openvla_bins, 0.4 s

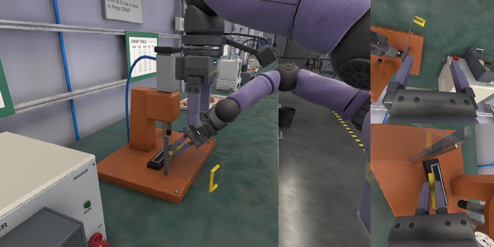R -27 73 602, -78 61 13, -60 -79 12, 9. L 25 -22 374, -3 93 36, -30 33 -89, 68. Camera 360, 3 -93 -36

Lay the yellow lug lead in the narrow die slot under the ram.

110 125 133 133 124 138 0 128 128 128 128 128 128 255
